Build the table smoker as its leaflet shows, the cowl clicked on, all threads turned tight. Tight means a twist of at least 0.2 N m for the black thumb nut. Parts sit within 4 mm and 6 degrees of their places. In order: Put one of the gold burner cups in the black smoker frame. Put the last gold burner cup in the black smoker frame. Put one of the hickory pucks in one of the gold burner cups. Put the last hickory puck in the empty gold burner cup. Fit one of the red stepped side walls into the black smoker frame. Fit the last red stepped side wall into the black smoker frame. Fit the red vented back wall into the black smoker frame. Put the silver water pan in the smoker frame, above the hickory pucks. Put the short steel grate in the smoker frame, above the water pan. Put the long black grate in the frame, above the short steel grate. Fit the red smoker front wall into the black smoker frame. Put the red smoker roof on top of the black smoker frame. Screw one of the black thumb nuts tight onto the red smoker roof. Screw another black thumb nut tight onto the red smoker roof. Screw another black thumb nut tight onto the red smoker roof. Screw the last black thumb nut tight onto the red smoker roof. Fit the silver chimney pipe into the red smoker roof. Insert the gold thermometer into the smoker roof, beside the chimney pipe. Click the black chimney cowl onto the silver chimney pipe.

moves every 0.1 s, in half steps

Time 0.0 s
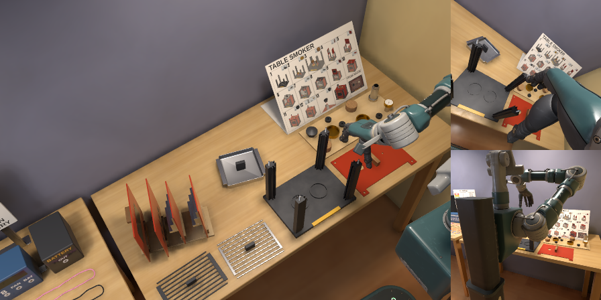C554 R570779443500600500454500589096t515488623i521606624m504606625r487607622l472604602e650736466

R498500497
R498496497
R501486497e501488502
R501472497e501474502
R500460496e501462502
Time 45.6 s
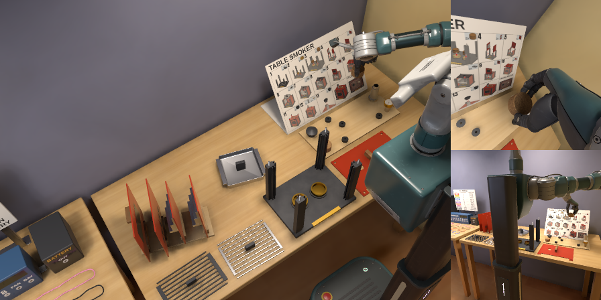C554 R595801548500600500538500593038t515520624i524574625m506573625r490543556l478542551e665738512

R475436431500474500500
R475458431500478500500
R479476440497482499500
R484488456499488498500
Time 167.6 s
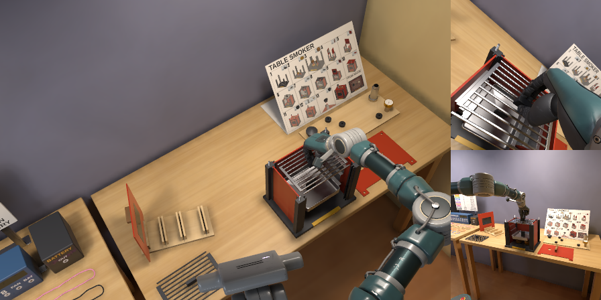C554 R544811456497600500441499581005t515536623i520557625m505556624r491540558l480538554e595743366

R495534496
R498524497
R498510497
hold
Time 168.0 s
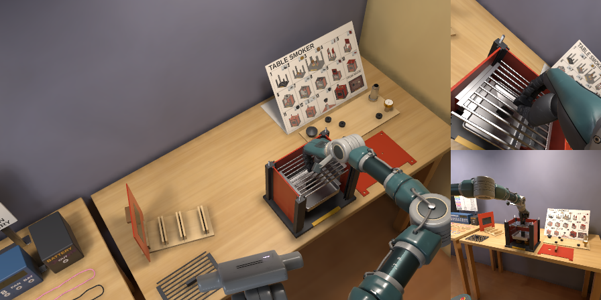C554 R544817456497600499441499581005t515536623i520557625m505556624r491540558l480538554e594746366

hold
R498502497
R499508498498498501500
R501512497
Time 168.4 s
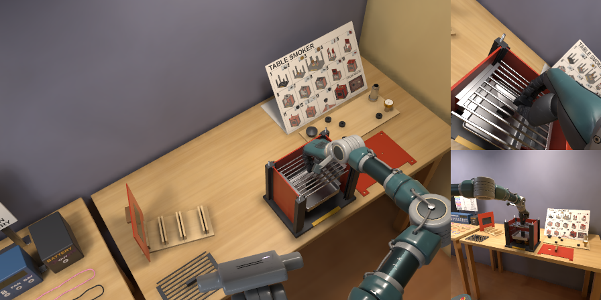C554 R544818455497600499440499580005t515536623i520557625m505555624r491540558l480538554e594747367

R499514498
R498522497e494510506
R497534495e493512507
R497538495
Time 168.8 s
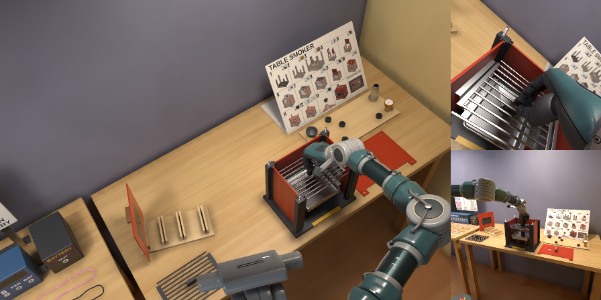C554 R544824455497600499440499580005t515536623i520557625m505556624r491540558l480538554e593748367

R496534498
R497524499
R498516497
R498504497
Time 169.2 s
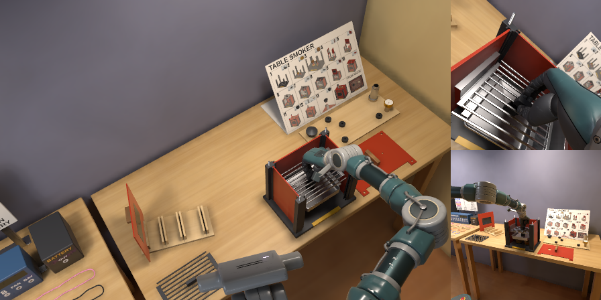C554 R544830456497600499440499580005t515536623i520556625m505555624r491540558l480538554e592752368

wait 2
R498502497t502520493i500489496m500491496l500500501
R498500497t499500500i500499500m500499500l500500501
Rt500499500i500501500m500501500l501500500
R498498497t500499500i499502500m500502500l501500500
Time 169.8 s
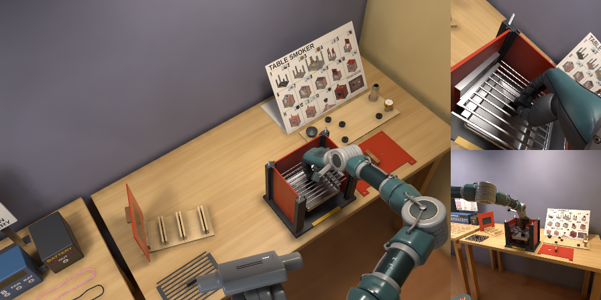C554 R544830456497600499440499580009t515533624i520558626m505557625r491540558l480538554e592752368

Rt500499499i499502499m500502499
R498496497t500498500i499502500m500502500
R498494497t500492500i501509500m500509500r500500502l500500501
R498490497t500490501i502511501m501512501l500500503
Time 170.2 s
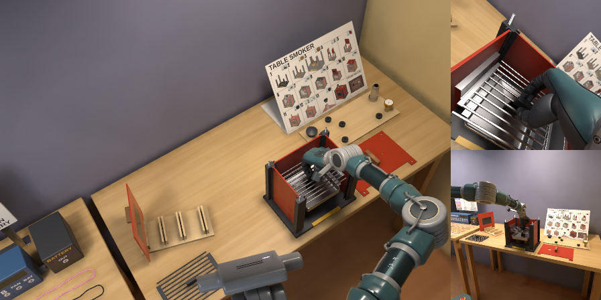C554 R544829455497600499440499580020t515529624i520564626m505563625r491540559l479538554e592752368

R498476497i503510500r499501505
R496456498i503505500r499500504
R491432494m500502500r500499503l500500502
R483418485500502500500m500501500r500500502e510454489
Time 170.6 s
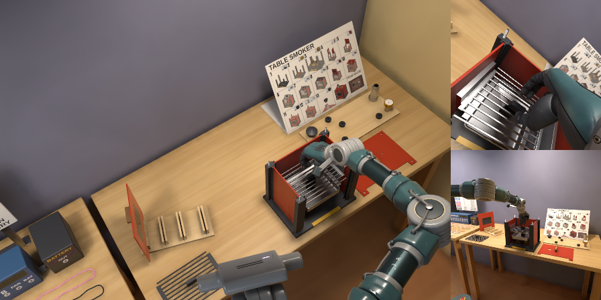C554 R543819455497600499440499580034t515522624i523571626m506571625r490539563l479538558e594748367

R463414471r500500502
R444422457l500501501
R425440446499500498500r500500502
R415456438l500501501
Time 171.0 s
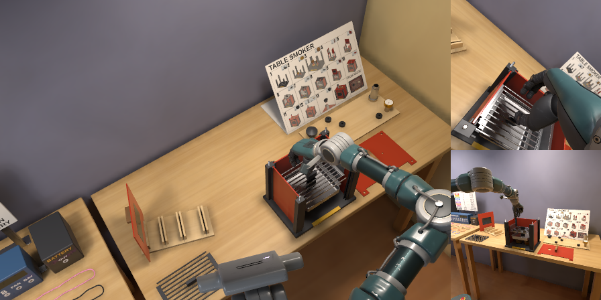C554 R531804446497600499441499581034t515522624i523571626m506571625r490540566l479539559e595737364

R410472434499502498500e486460504
R409484432e481460507
R407492431
R407498431
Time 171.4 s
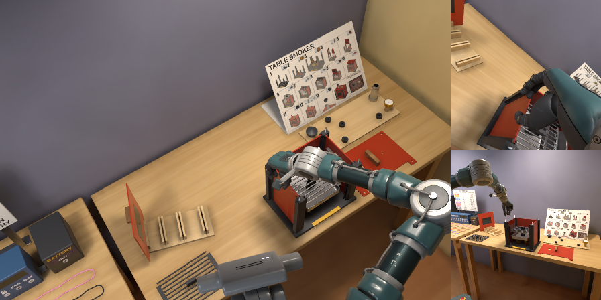C554 R512801433498600499442499581034t515522624i523571626m506571625r490540566l479539559e591729366

R407500431500502500500
R407500431
R407500431e451486531
R407500431499500498500
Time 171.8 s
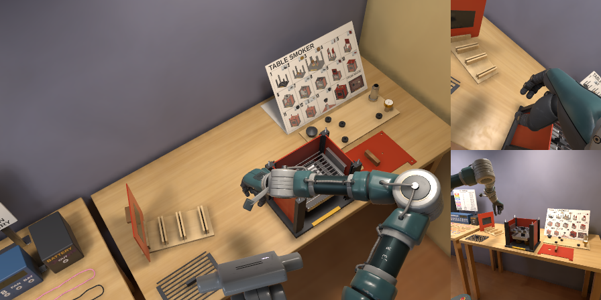C554 R493802419498600500443499582034t515522624i523571626m506571625r490540566l479539559e583726372

R407500431
R407504431500502500500
R409510432500502500500e425502538
R409516432e415504538
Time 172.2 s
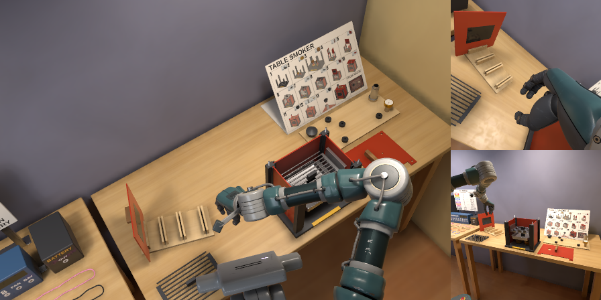C554 R474803406499600500443500582034t515522624i523571626m506571625r490540566l479539559e568725380

R409522432e411512535
R412532435500502500500e404524532
R415544438
R420556442
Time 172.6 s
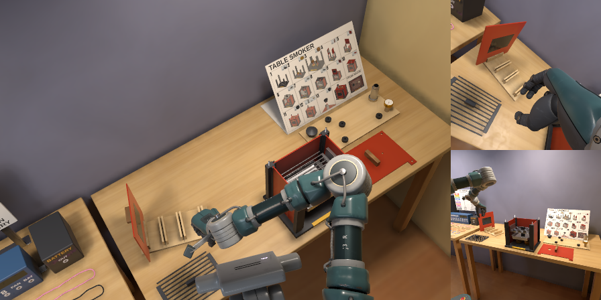C554 R456810393499600499444500583034t515522624i523571626m506571625r490540566l479539559e548729387

R431568447502502499500
R438578454e410560512
R449590461e423566506
R458598467500500500500
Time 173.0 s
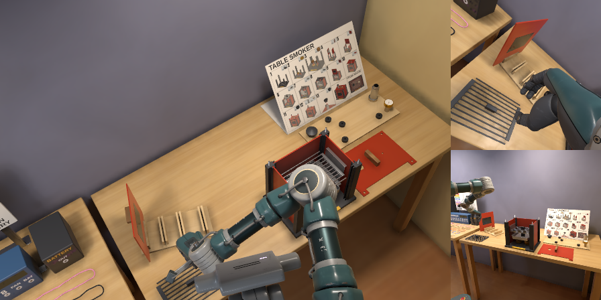C554 R444828384500600500445500583034t515522624i523571626m506571625r490540566l479539559e530742390

R469602477e476628496
R478600483500502500500e500656486
R489590490e510636479
R494574494e509596477
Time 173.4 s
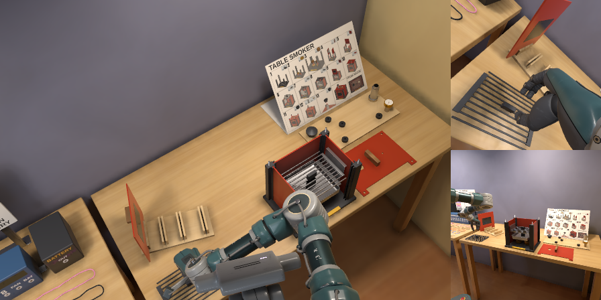C554 R440848381500600499446501584034t515522624i523571626m506571625r490540566l479539559e527769387

R497554495e509568480
R498536497e508544486
R499518498e505524492
hold
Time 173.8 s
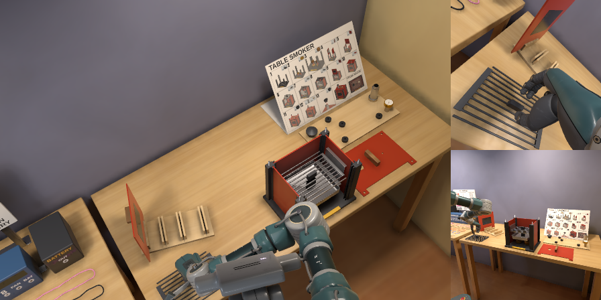C554 R439854381500600500445500584034t515522624i523571626m506571625r490540566l479539559e528779384

hold
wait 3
R502500499
R503502501
hold
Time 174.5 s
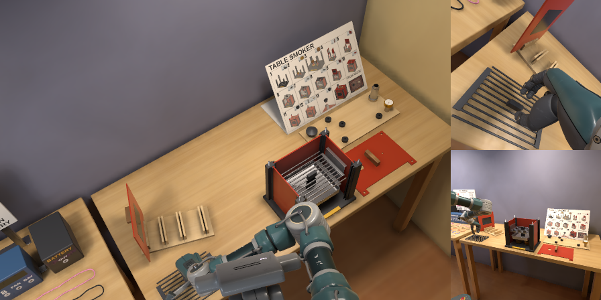C554 R440854381500600500446500584034t515522624i523571626m506571625r490540566l479539559e528779384

R499500498
hold
R499502498
R498512501
R498524501
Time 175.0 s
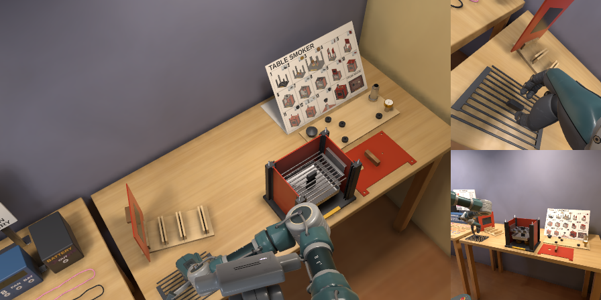C554 R440856382500600500446500584034t515522624i523571626m506571625r490540566l479539559e528780384

R497534499
R497540499
R499536498
R500526500e494510494
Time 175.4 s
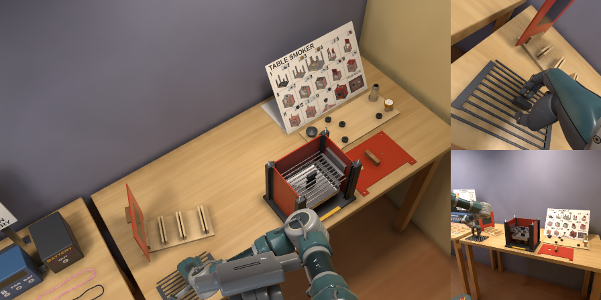C554 R439864382500600500445500584034t515522624i523571626m506571625r490540566l479539559e528785382

R499514498
hold
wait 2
Rt500505500i500494500m500495500
hold
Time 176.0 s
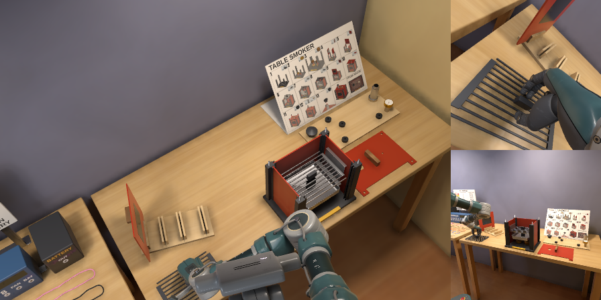C554 R439865382500600500445500584032t515523624i523570626m506570625r490540566l479539559e527785382

Rt500505500i500494500m500495500
Rt500504500i500494500m500495500
Rt500504500i500494500m500495500
Rt500504500i500494500m500495500
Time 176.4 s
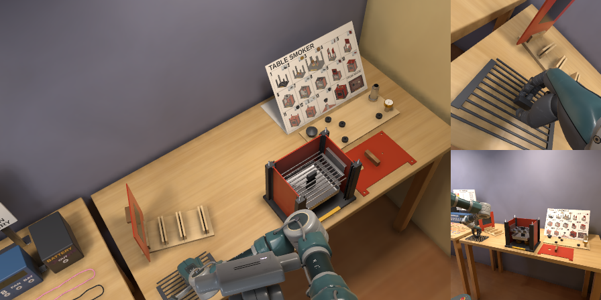C554 R439865382500600500445500584019t515529624i524562626m506563626r490540566l479539559e527785382

Rt500504500i500494500m500495500
Rt500504500i500498499m500495500
Rt500504500m500494500
R501500497t500504500m500494499
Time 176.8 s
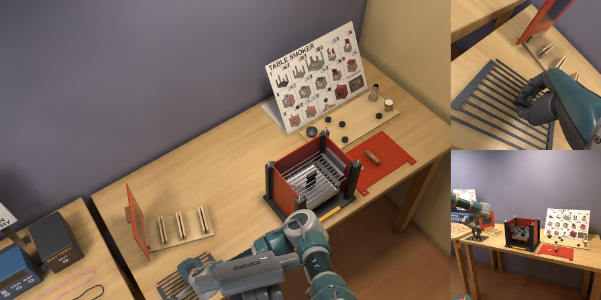C554 R439865382500600500446500584010t515533625i524559625m506558626r490540566l479539559e527785382

Rt500506498i499495499m500496498
Rt502522491i498488496m500489493r500501498l500500498
Rt504535482i497482492m499483489r500500497
Rt505538479i496481491m498481488r500500497l501500497
